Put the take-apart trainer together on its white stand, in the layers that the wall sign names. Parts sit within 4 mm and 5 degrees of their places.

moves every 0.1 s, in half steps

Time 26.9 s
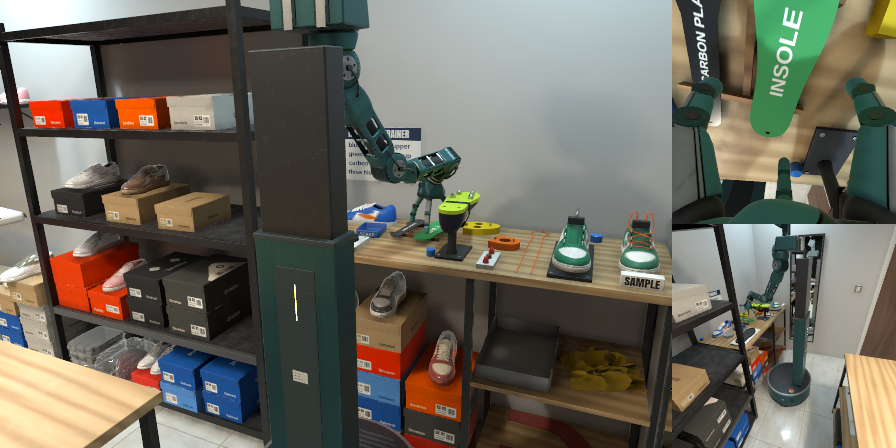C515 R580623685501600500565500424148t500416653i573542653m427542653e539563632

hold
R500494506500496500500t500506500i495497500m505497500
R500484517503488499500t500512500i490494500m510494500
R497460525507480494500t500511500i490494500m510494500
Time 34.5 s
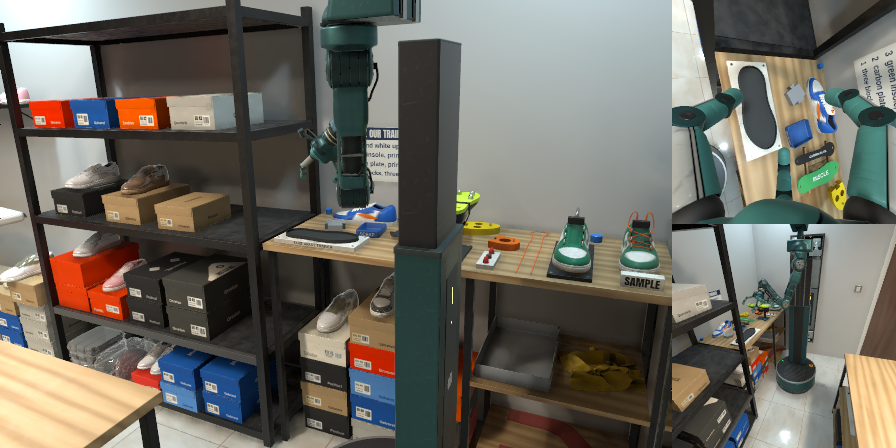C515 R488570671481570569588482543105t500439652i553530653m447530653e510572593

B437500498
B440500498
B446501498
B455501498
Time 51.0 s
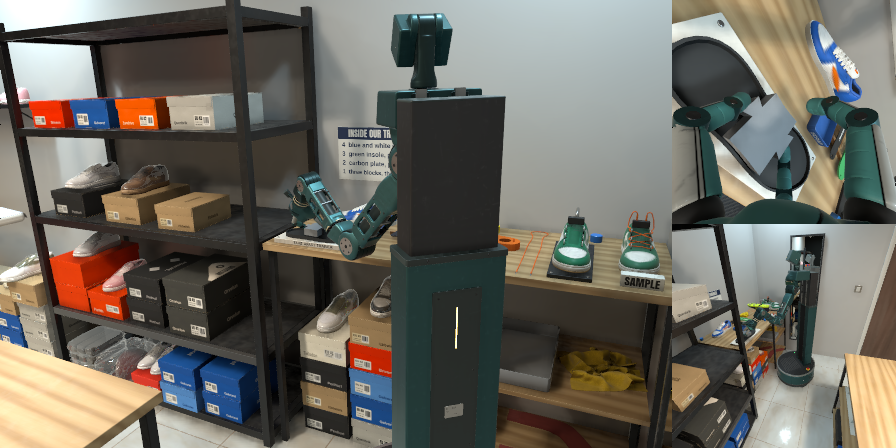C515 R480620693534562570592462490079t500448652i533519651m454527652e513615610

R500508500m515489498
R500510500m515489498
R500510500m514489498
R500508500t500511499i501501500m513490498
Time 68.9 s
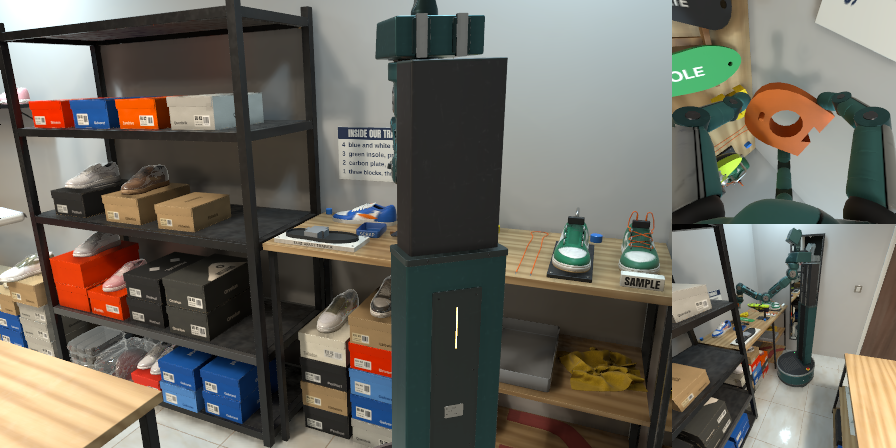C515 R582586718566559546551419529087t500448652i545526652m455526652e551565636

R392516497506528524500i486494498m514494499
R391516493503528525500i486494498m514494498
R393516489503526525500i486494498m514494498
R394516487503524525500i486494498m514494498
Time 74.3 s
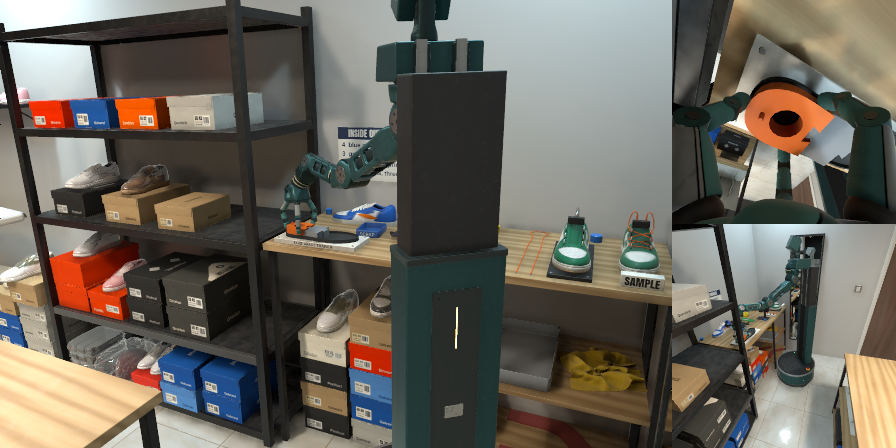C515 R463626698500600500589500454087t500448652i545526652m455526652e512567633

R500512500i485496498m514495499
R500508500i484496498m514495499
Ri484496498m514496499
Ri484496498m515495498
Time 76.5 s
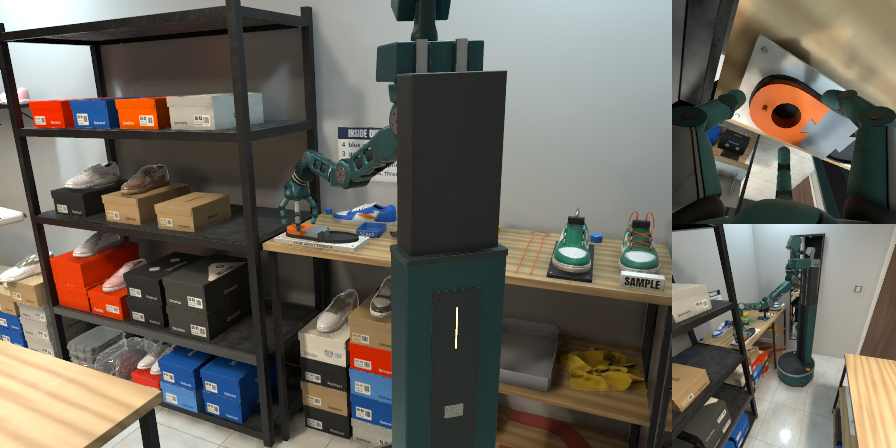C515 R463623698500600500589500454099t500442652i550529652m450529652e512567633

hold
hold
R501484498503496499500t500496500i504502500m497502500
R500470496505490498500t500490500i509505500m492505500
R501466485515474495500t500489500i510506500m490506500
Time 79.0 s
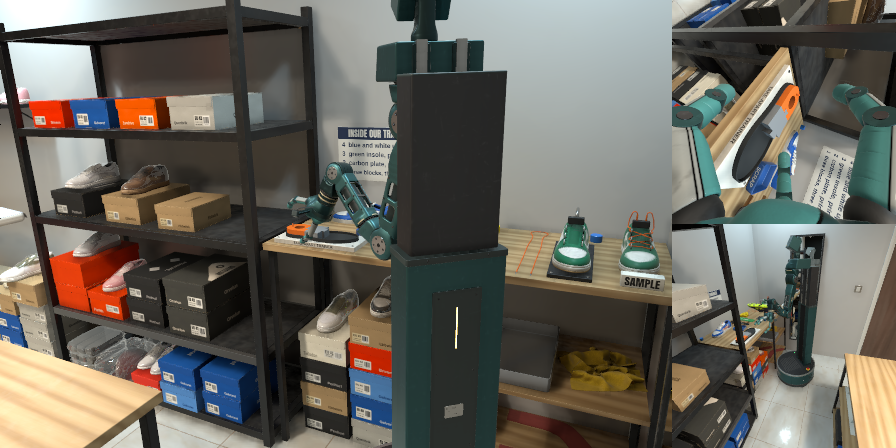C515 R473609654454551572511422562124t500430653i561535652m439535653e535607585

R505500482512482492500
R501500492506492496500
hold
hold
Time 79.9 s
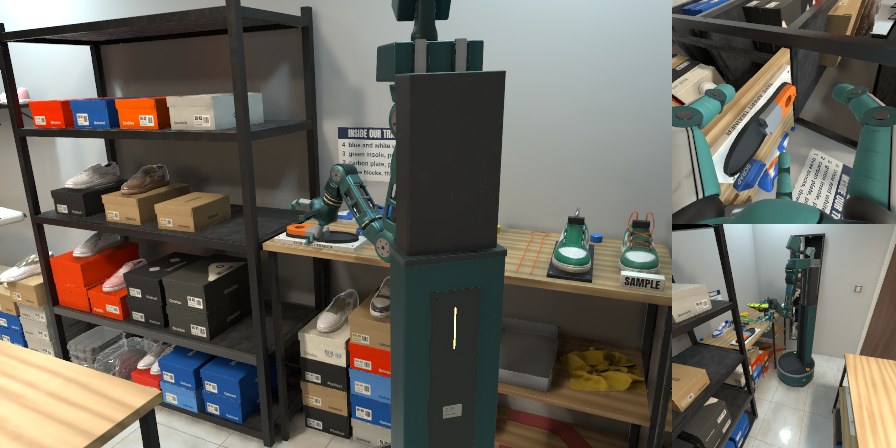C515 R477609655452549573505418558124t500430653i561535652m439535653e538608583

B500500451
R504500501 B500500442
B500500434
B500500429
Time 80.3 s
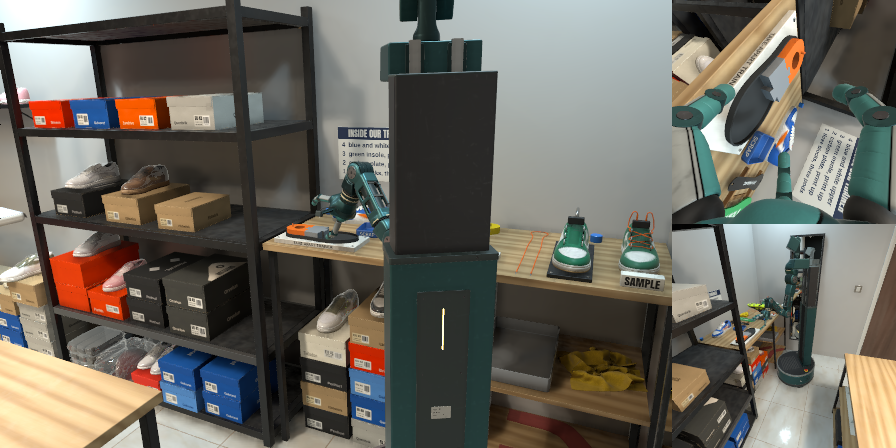C515 R496609666465549580515419556124t500430653i561535652m439535653e544608586

B500500426
B500500424
B500500424
B500500427
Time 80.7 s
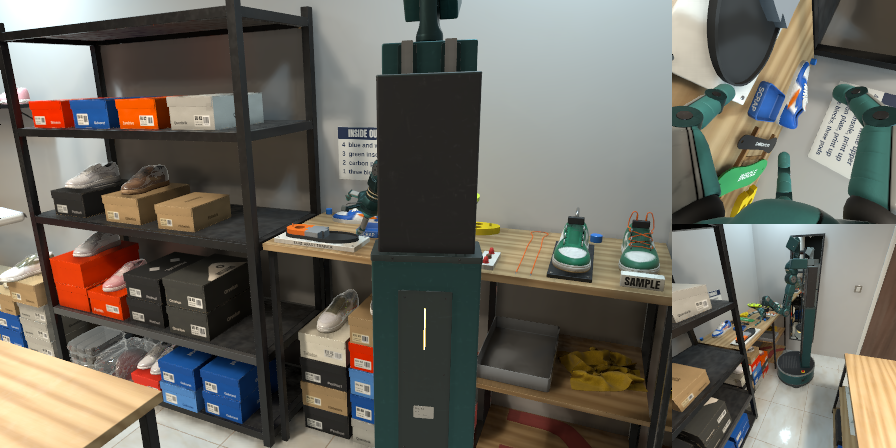C515 R525609676484549586527419551124t500430653i561535652m439535653e553608587

B500500433
B500500439
B500500449
B500500459
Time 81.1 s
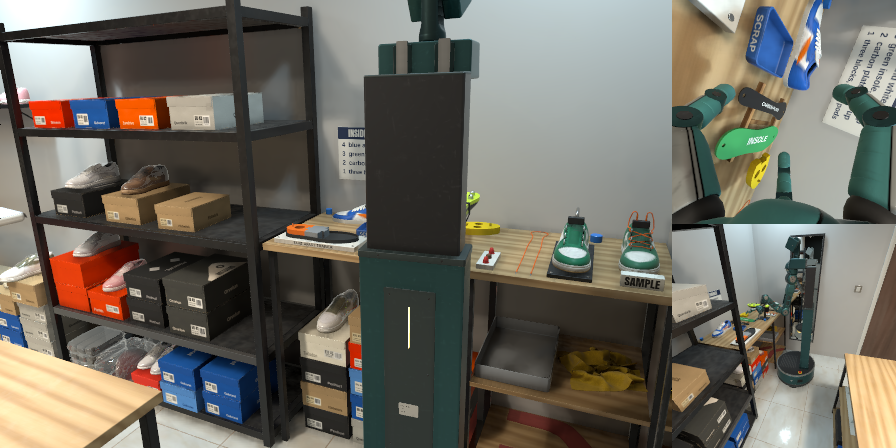C515 R549609679501549587536419545124t500430653i561535652m439535653e560608586

B500500471
R497500501 B500500483
R496500500
hold
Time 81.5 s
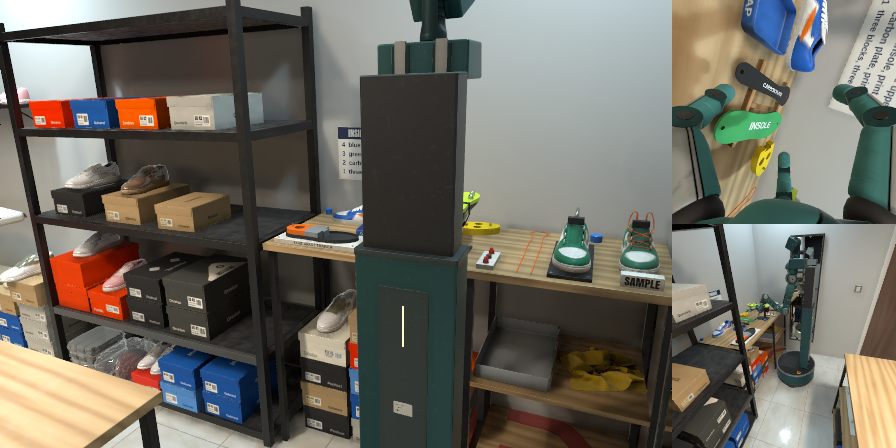C515 R556609680506549587539419543124t500430653i561535652m439535653e562608586

hold
hold
hold
R499500515500496496500
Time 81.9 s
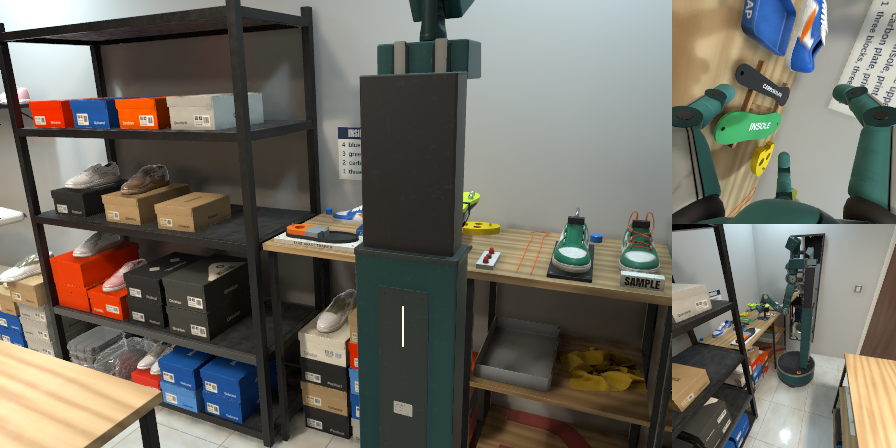C515 R556609680506549587539419543124t500430653i561535652m439535653e562608586

R496502533501490487500
R492504559499480476500
R491504580496470464500
R491502586494466455500
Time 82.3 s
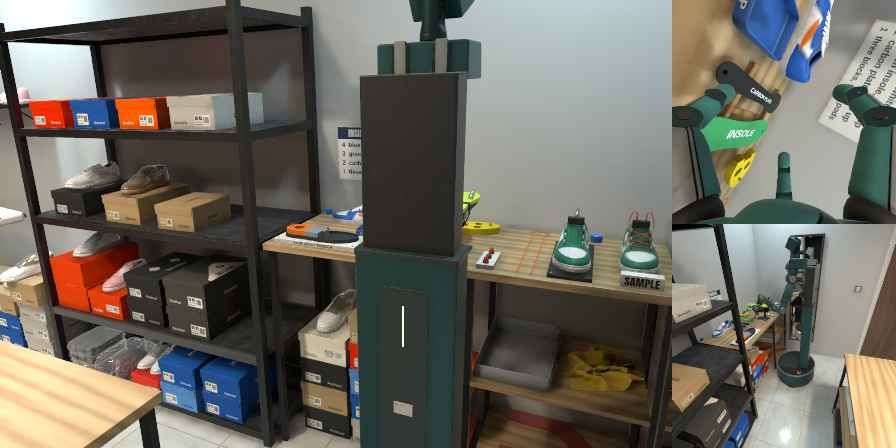C515 R554609691502549587518414548124t500430653i561535652m439535653e560605597

R488500581493464452500
R490498571491466451500
R493498564491466450500
R493500557493464452500
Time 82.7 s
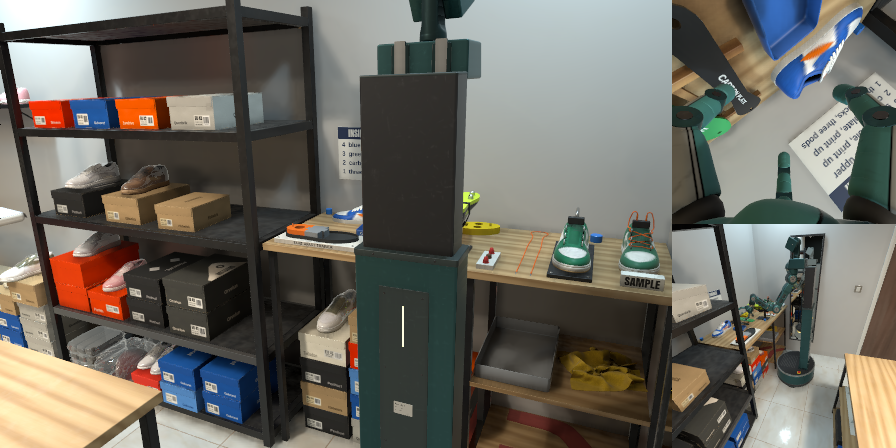C515 R552609708498555584472419552124t500430653i561535652m439535653e556597612

R497502552492462454500
R500500549491458456500
R504498546492456459500
R506496545493454461500
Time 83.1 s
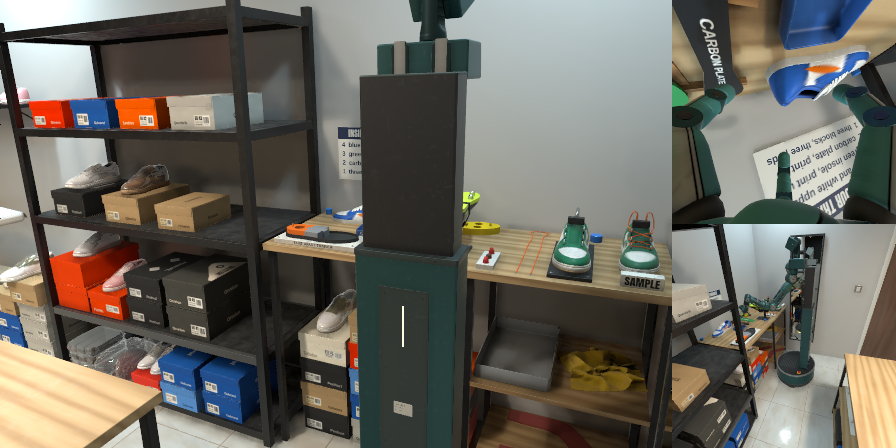C515 R552610719492562578433438542124t500430653i561535652m439535653e554590621

R509494544494450466500
R512494541492448469500
R515494538492448469500
R519500535492448471500
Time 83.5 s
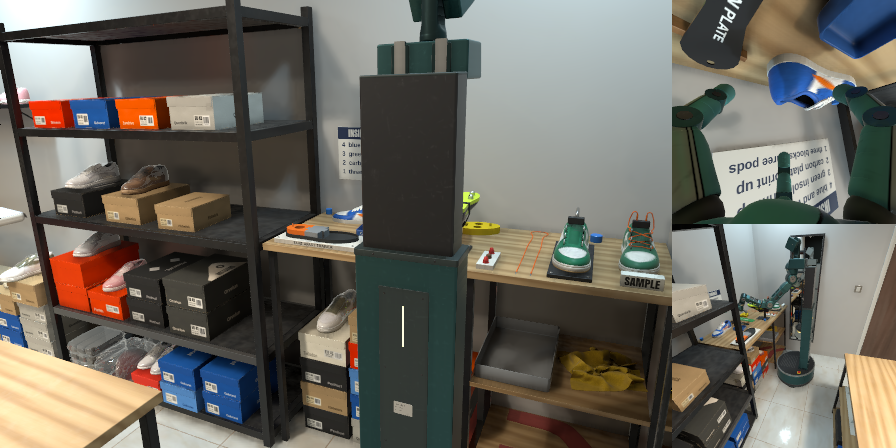C515 R554609728479570569409460513124t500430653i561535652m439535653e556584629

R519508529488446474500
R521524517481448478500
R529538503475452482500
R551544485472456489500
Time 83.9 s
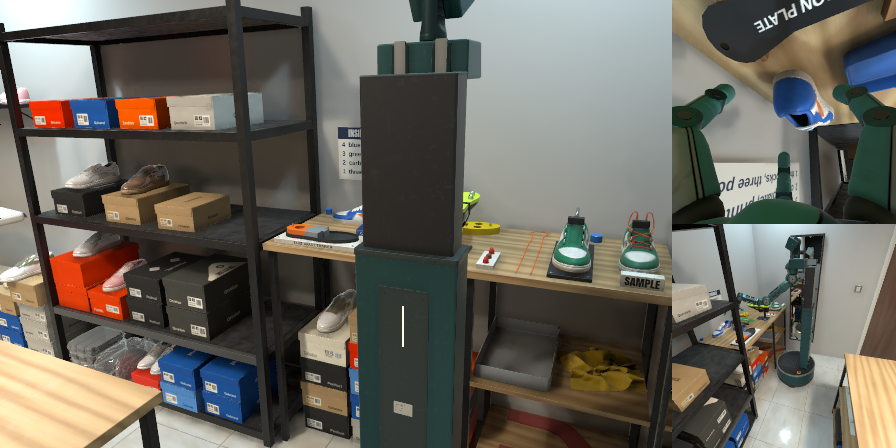C515 R559614731469582548405475481124t500430653i561535652m439535653e561576636

R577540472472462494500
R595526465480468497500
R601512466487474499500
R602504468492476499500
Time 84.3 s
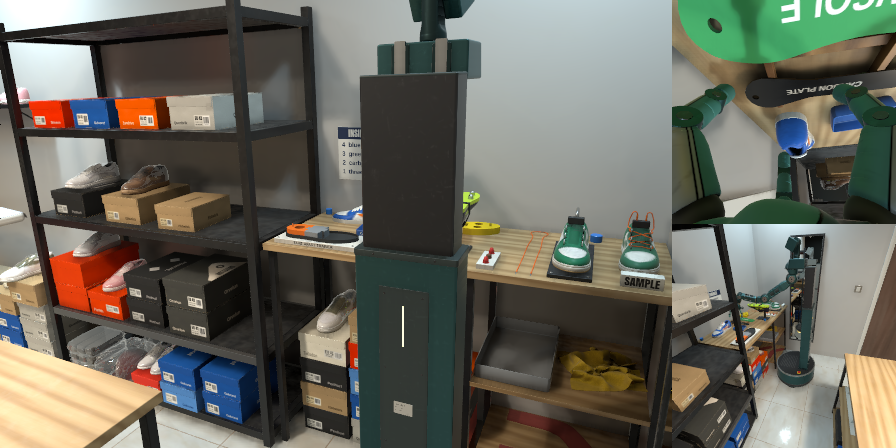C515 R578621724462589525412473462124t500430653i561535652m439535653e574572638

R600500468494478498500
R601500466499480497500
R601498466501482496500
R600496463501482496500
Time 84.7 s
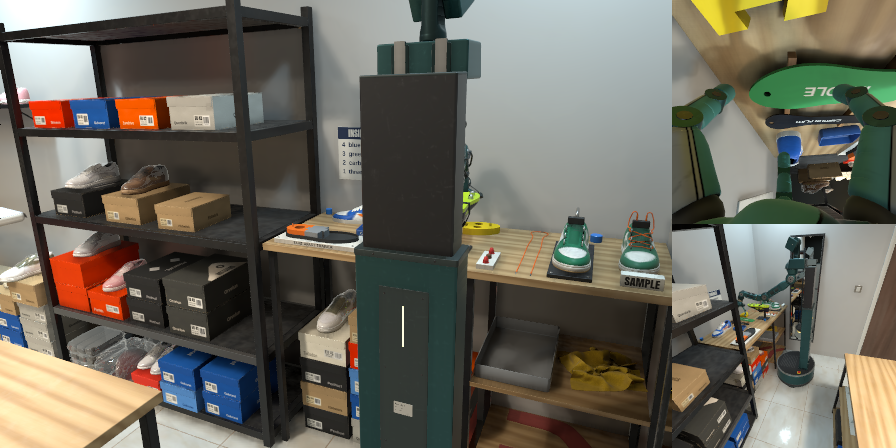C515 R600621716460590517418474449124t500430653i561535652m439535653e586571635

R598496462504482495500
R591498464504484495500
R579500468504488495500
R556502476504492495500
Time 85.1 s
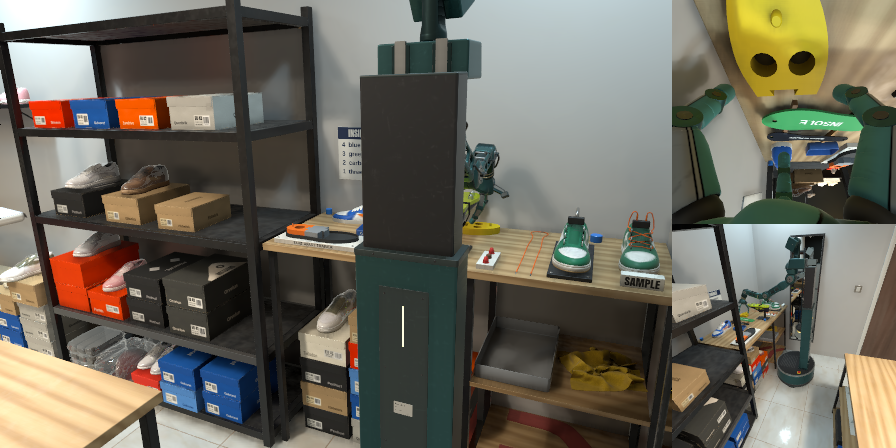C515 R619620709461591515424478439124t500430653i561535652m439535653e597570631

R534506485501496496500
R513504494501498498500
hold
hold
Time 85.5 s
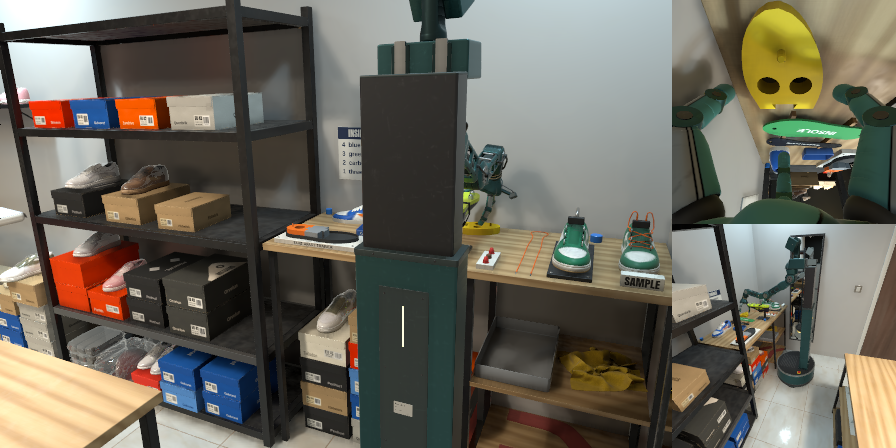C515 R624621707462591515425480437124t500430653i561535652m439535653e599570630

R500510500
R500522500500498500500
R500532500
R499536502
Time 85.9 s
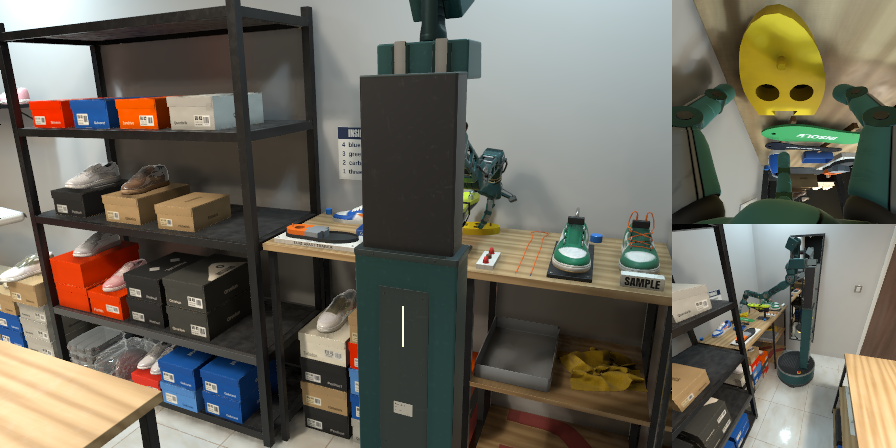C515 R624625707462591515426480436124t500430653i561535652m439535653e599570630

R500530500
R500518500
R500508500
hold
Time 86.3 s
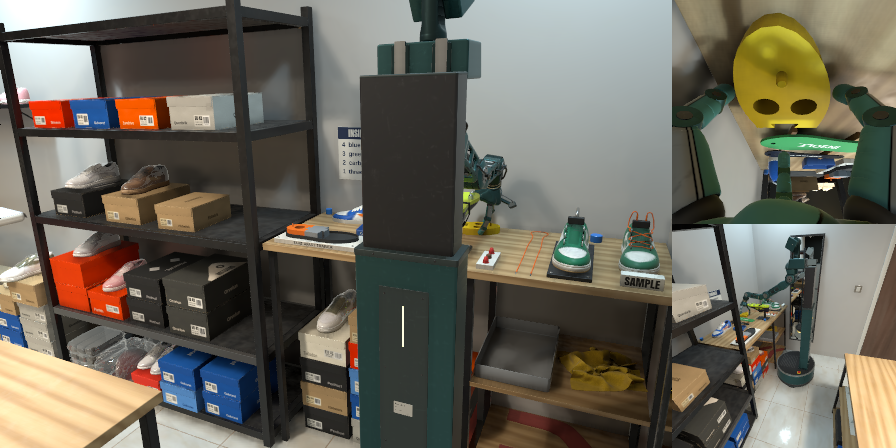C515 R624630707462591515426480436124t500430653i561535652m439535653e599570630

hold
Rt500507500i495497500m505497500
Rt500512500i490494500m509495500
Rt500511500i490494500m510494500
Rt500501500i497498501m503498501
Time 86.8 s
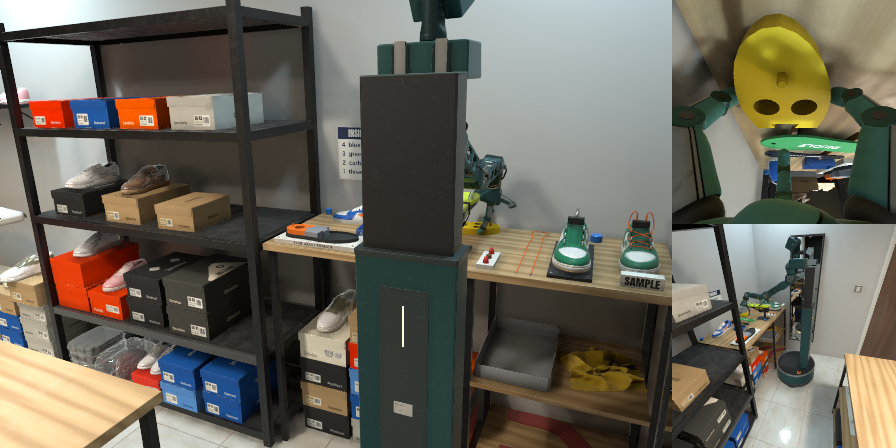C515 R624630707462591515426480436108t500438653i555532652m447531653e599570630

R500500500t500503501i492496501m505497501
Rt500507501i487493501m509495501
Rt500508500
Rt500514499i485491499m510494499
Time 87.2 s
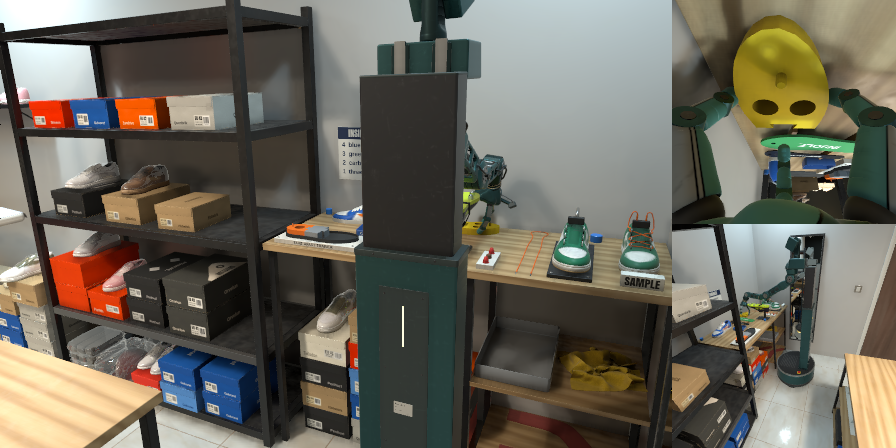C515 R624630707462591515426480436101t500437653i553531653m455526654e599570630

R500498500t500515499i485491499m508496498
R500494500
R498480499499498502500t500511500i486492500m500500499
R494460498501496503500t500508500i489493500m495503501
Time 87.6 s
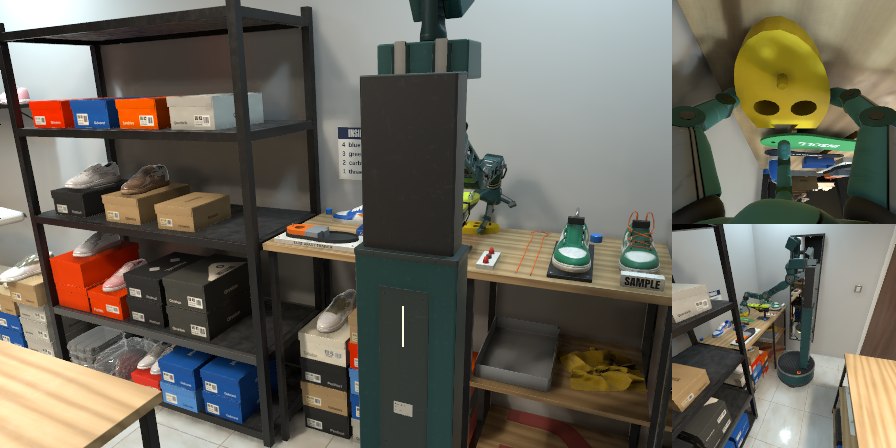C515 R624628707462591515426479436095t500438652i554531653m462522652e599570630

R475456499505486510500t500507500i491495500m493504501
R442470499510468525500t500505500i493496500m493504501
R418478507515458527500t500505500i494496500m494503500
R406484522518462520500t500504500i494496500m496503500
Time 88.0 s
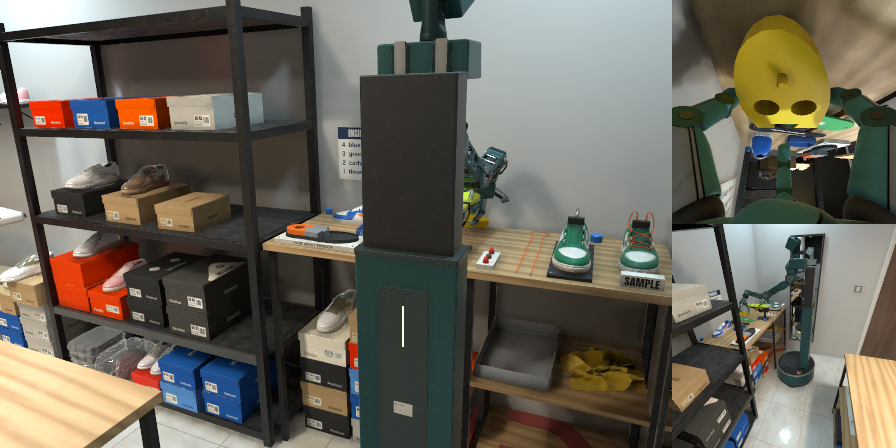C515 R612621707447584512444476421102t500438652i554531653m454527653e599570630

R401486535517470506500t500508500i491494500m501500500
R404480545513480494500t500512500i486491499m507496499
R404476549509490482500t500513500i484490499m509495499
R405472547507500475500t500513500
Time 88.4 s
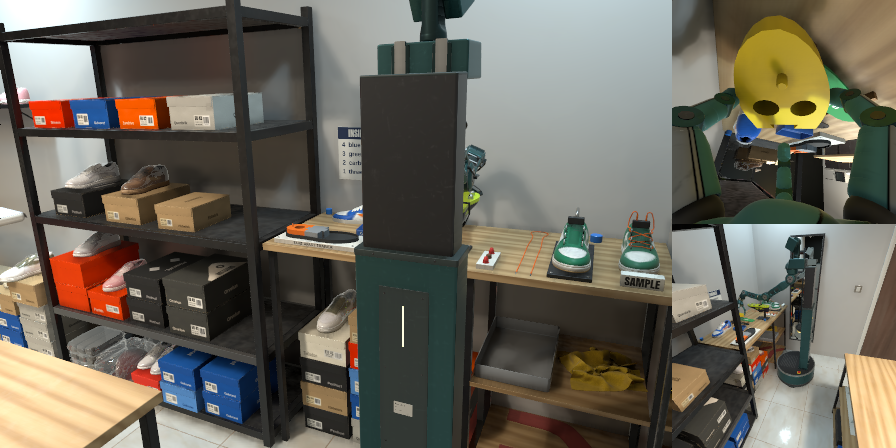C515 R591617716448585511457485411098t500438652i553531652m458524652e589572633

R404470543510506474500t500511500i488492500m501500500
R404466538512510475500t500508500i491494500m496503500
R401466529514516475500t500507501i493495501m493504501
R399466519515520478500t500506500i495496500m493504500
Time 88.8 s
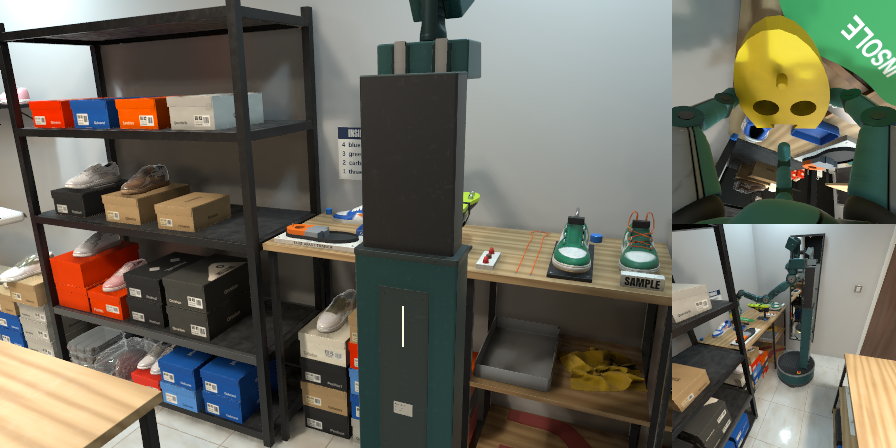C515 R571610725467592522449502414100t500438652i554531652m457525652e572576635

R396474503515522482500t500505500i495496500m495503500
R395484488516526487500t500505500i493495500m498501500
R399496472514526490500t500508500i489493500m503498500
R402502460512526496500t500511500i486491500m507496500
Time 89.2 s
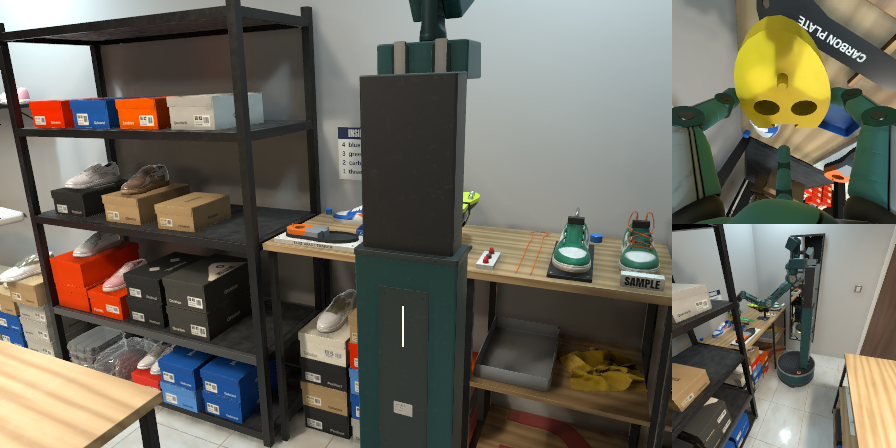C515 R548606724482591537435517426103t500438652i554531652m453527652e555583629

R407508452508524501500t500512500i484490500m508495500
R410510444504520506500t500511500i486491500m505497500
R413508441500514511500t500509500i489492500m499501500
R415508437495510513500t500507500i491494500m495503500
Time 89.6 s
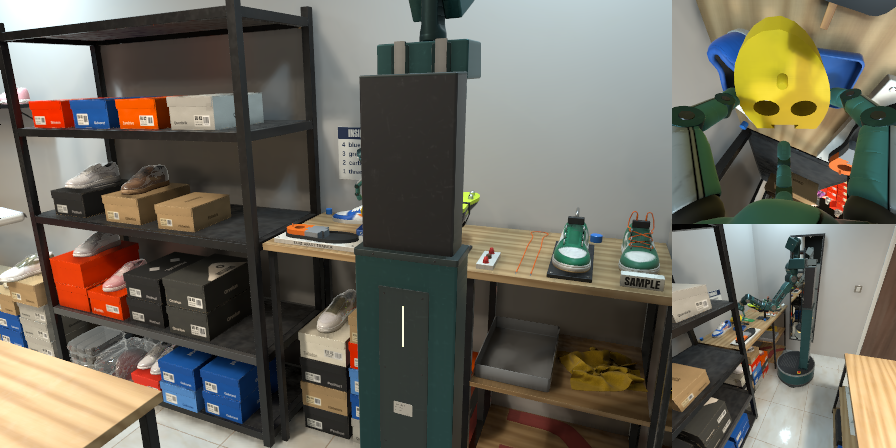C515 R528608712485589543424517437097t500438652i554531652m460523652e544589620

R417508436490506515500t500506500i493495500m493504500
R417508436485502518500t500505500i494496500m494503500
R419510437482502519500t500504500i495496500m495503500
R422512436478502519500t500505500i494495500m498501500
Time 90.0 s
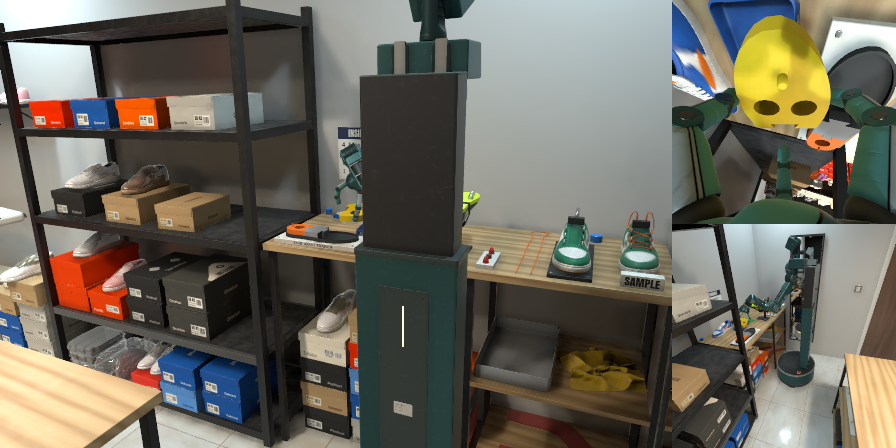C515 R510610698475590536420502440103t500438652i555532652m452527653e537590615

R425516437474500518500t500508500i490493500m503498500
R434516443475500514500t500512500i485490500m508495500
R451520455479502509500t500513500i484489500m510495500
R470520471487502506500t500512500i485490500m506497500
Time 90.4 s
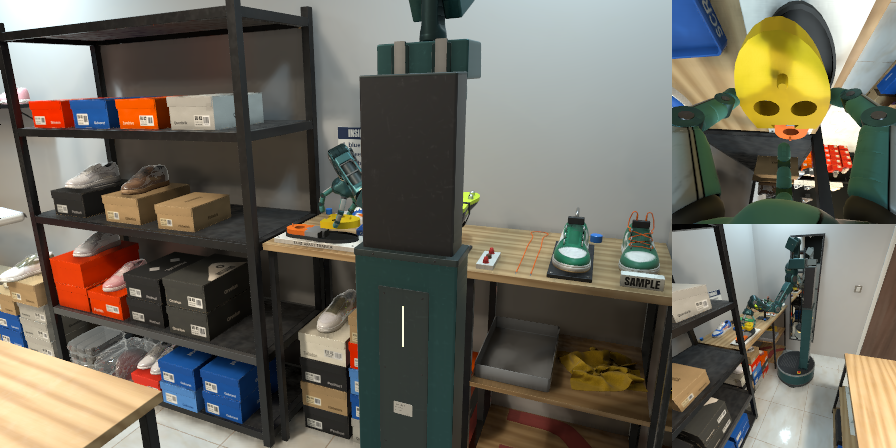C515 R495614685465591521420483442098t500439652i554531652m458524653e532590614

R488514487492500503500t500509500i488492500m499500500
R498508495t500507500i491494500m495503500
Rt500506500i493495500m493504500
Rt500505500i494496500m494504500
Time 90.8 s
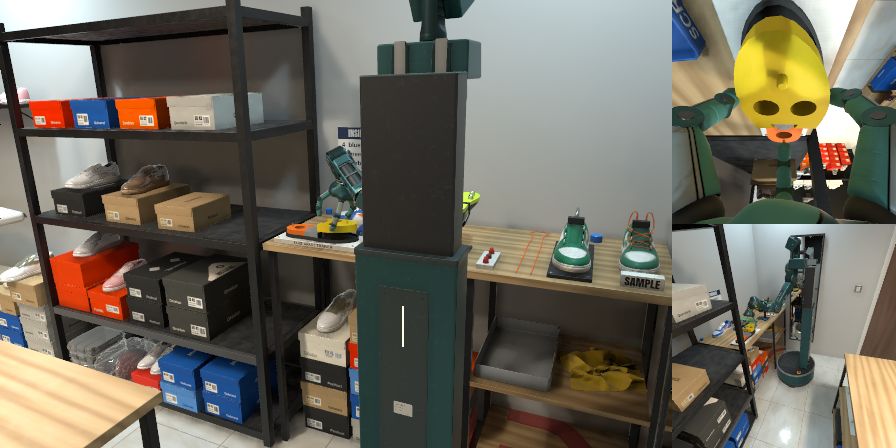C515 R493616683464592518421480443100t500438652i554531652m456525653e532590614

Ri495496500m495503500
Rt500504501i496496501m496502500
R503500499502498501500t500507501i492494501m501500500
R505502498t500510500i488492500m506496500
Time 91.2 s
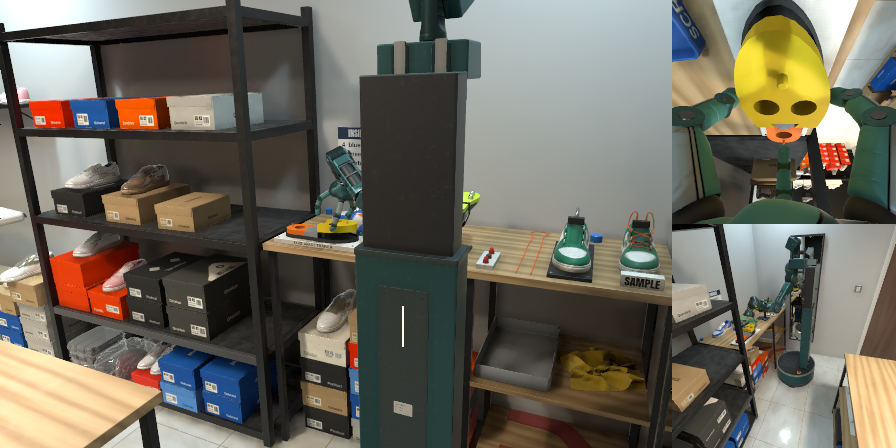C515 R494616683464591518421480442104t500438653i554531652m452528653e533590613

R505504498501498503500t500513500i484490500m510494500
R504502500t500513500i484489500
R504500501502500501500t500512500i485490500m504498500
R502500501t500509500i489492500m498501500
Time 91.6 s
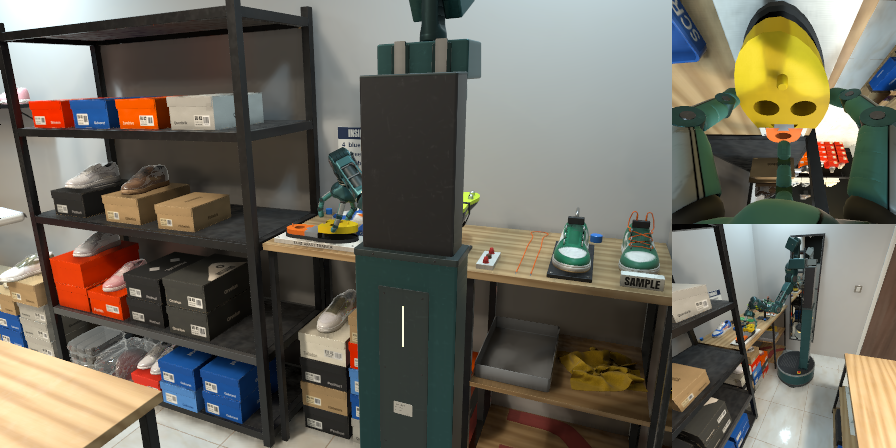C515 R494617683462591519422480441096t500438653i554531652m461523653e534591613

R500504500t500507500i492494500m494503500
R501506498t500506500i494495500m493504500
R501508498t500505500i495496500m494504500
R500510500t500504500i495496500m495503500
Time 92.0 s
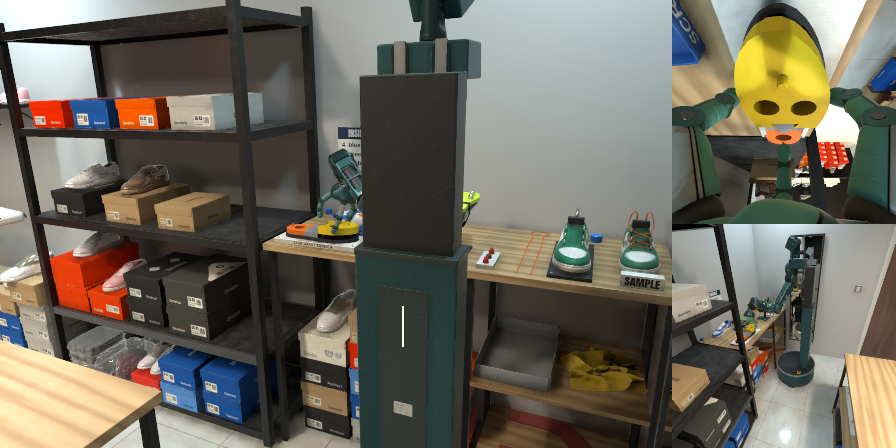C515 R494618683462591519422480441101t500438652i554531652m455526653e534592612

R497512501t500506500i493495500m499501500
R496512500t500509500i489492500m504498500
R497512501t500513500i485490500m509495500
R500510500t500513500i484489500m509495499
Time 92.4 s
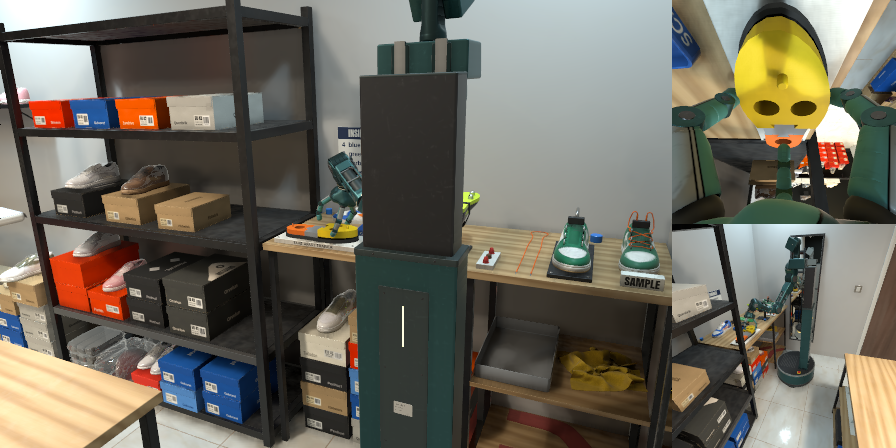C515 R494621683462591519422480441100t500438652i554531652m456525653e534592611

R500508500t500512500i486490500m505497500
R500508500t500509500i489492500m498501500
R500510500t500507500i492494500m494503500
R500510500t500506500i494495500m493504500
